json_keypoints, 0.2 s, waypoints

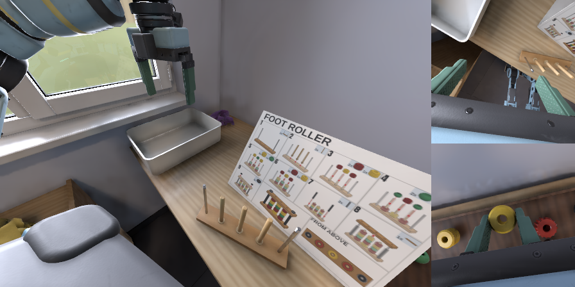R 665 -580 843, 40 -13 -91, -34 -94 -2, 39. L 459 295 1117, 0 0 -100, 0 -100 0, 110. Base. Head 28 39. Camera 215 41 1237, 68 37 -63, 48 -88 0
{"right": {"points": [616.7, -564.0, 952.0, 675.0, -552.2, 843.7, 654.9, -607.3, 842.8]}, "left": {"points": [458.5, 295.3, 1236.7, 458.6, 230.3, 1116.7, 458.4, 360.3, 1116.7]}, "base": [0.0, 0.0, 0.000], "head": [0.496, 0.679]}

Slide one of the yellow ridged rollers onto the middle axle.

{"right": {"points": [611.1, -560.6, 999.0, 668.3, -551.0, 890.7, 650.6, -600.9, 889.8]}, "left": {"points": [458.5, 295.4, 1236.7, 458.6, 230.4, 1116.7, 458.4, 360.4, 1116.7]}}
